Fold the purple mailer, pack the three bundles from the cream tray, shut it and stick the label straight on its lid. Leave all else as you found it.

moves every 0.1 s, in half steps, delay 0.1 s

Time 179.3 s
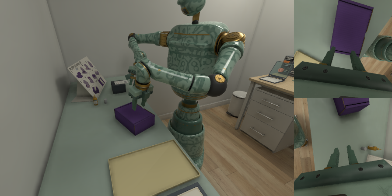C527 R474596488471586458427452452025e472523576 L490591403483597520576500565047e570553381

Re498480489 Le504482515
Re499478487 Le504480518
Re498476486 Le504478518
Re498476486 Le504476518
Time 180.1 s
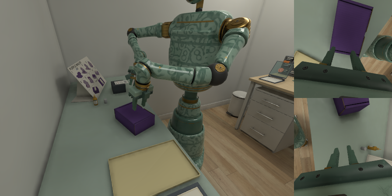C527 R474596488471586458427452452025e472513571 L490591403483597520577500564047e571544388

Re501490496 Le500488507
hold
hold
hold
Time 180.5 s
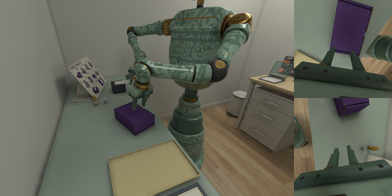C527 R474596488471586458427452452025e472511570 L490591403483597520577500564047e572541390

hold
hold
R497498545494504508500e532514555
R493498589490508517500
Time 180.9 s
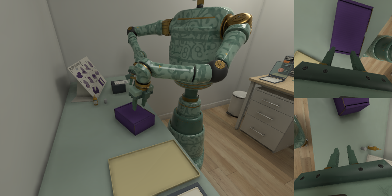C527 R474596489470585457427450452025e472511570 L490591403483597520576500564047e572541389

R492496607488510521500
R491496605486510520500
R491498602487510518500
R490498603487512518500
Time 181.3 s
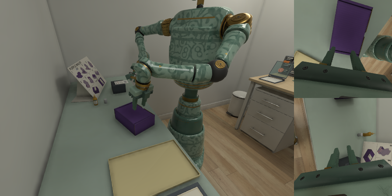C527 R472596512455575453432436463025e487511592 L490591403483597520576500564047e572541389

R490498603488512521500
R491498605488510521500e546462535 Le500500500
R491496605489508519500e535462523
R491496595487508518500e522472514
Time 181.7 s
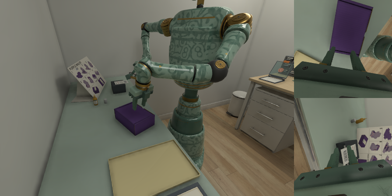C527 R470595536440563451440424475025e501503604 L490591403483596520576500564047e572541389

R495496555e509488504
R500498517498502503500
hold
hold
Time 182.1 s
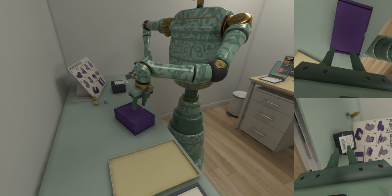C527 R469595546435557450444419480025e504499606 L490591403483597520576500564047e572541389

hold
hold
R492526501494500518500
R481550499488500533500
R467552491487498535500e438594443
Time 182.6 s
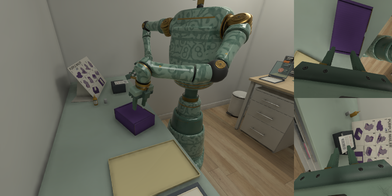C527 R468597546432553450449416482025e501503604 L490591403483596520576500564047e572541389

R454542485489498529500
R453524483493500517500
R454506482
R473502490502502501500
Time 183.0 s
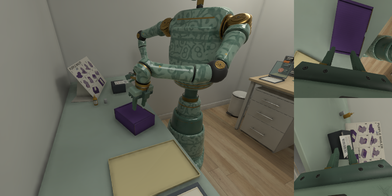C527 R459606543423533445468406489025e491520594 L490591403483597520576500564047e572542389

R490500497
hold
hold
R502498501500500500475
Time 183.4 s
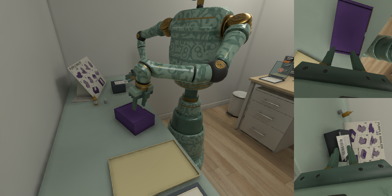C527 R455607542423533446468406488025e490520593 L490591403483597520576500564047e572541389

hold
hold
hold
R504504501
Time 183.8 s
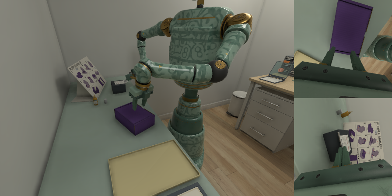C527 R455606542423532445469406489000e490520594 L490591403483597520576500564047e572541389

R510502503
R518496506
R527486510
R529476511
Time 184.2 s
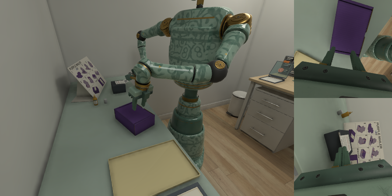C527 R457605543423533446468406489000e491519594 L490591403483597520576500564047e572542389

R532468511
R533458512
R535442513
R532434511
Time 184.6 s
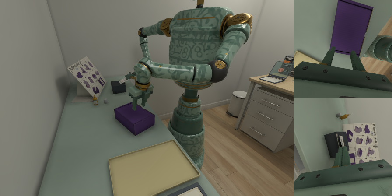C527 R464597545423533446468406488000e494513599 L490591403483597520576500564047e572541389

R518454506
hold
hold
hold
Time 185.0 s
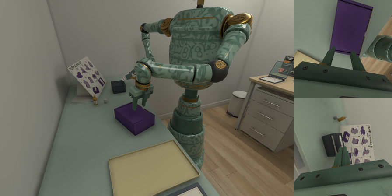C527 R468589546423533446468406488000e499505603 L490591403483597520576500564047e572541389

hold
hold
R511498454500496500500
R519496408500492500500
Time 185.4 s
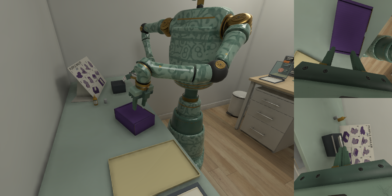C527 R468589545423533445468406488000e499505603 L490591403483597520576500564047e572541389

R522496390500490500500
R522496390500490500500
R523494393500490500500
R523496393500490497500e465550453
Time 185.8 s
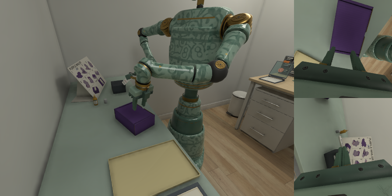C527 R472589521427533440469406486000e493514597 L490591403483597520576500564047e572541389

R523496393500490497500e462550443
R523494393500488500500
R523496393500488500500
R523496393500490500500
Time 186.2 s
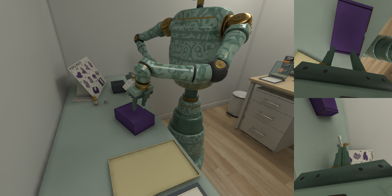C527 R477588497433534434470406483000e485526585 L490591403483597520576500564047e572541389

R524496394500490500500e474548420
R524496394500490500500e476542414
R523494393500490500500e483540414
R523494393501490498500e487534415
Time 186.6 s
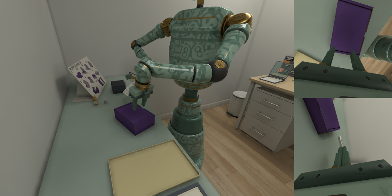C527 R482587473438534429471406481000e479537568 L490591403483597520576500564047e572541389

R523494396501490498500e490526411
R523496396500490500500e494522409
R521498395500490500500e498518410
R517498394501490498500e501510412
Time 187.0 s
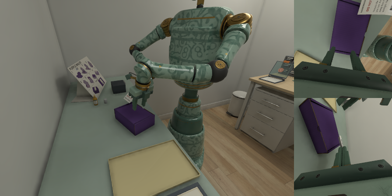C527 R486587449443534425472406478000e477544547 L490591403483597520576500564047e572541389

R498510403502492497500e503498421
R481520417502494497500e501492434
R483514451e500492463
R494506488
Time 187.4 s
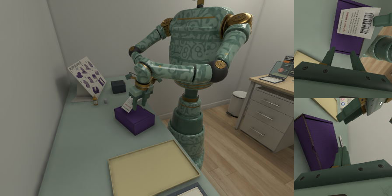C527 R485589428448536423472407476000e478544529 L490591403483597520576500564047e572541389

hold
L502498501
hold
hold
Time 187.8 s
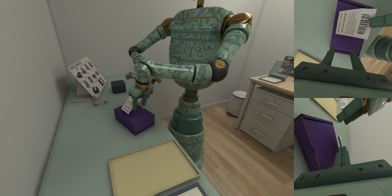C527 R485589428448536423472407476000e478544528 L490591403483597520576500564047e572541389

hold
R500500503
hold
hold
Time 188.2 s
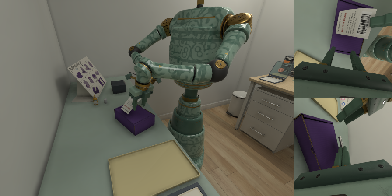C527 R485590428448536423472407476000e478544528 L490591403483597520576500564047e572541389

hold
R500516500500498500500
R497534500 L497500505
R500536503 L477504525
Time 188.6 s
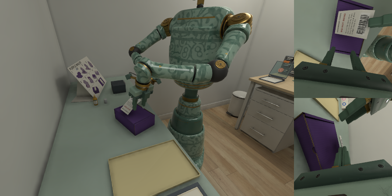C527 R485592428449536422472407475000e478545528 L490591403483597520576500564047e572541389

R505534506 L456506547498498499500
R509532511 L448514559
R512530511e508512499 L448522559
R511530508 L453532555
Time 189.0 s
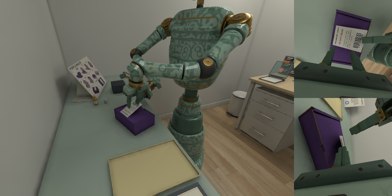C527 R486600430449536422472407475000e481548528 L480593413484597519576500565047e563540397

R508526506 L461538548
R504516505 L476544530
L492548511
L500544500
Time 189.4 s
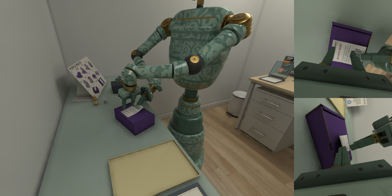C527 R487605431449536422472407475000e482551528 L473602422484597519576500565047e554540410

L501536498
L503520500
hold
hold
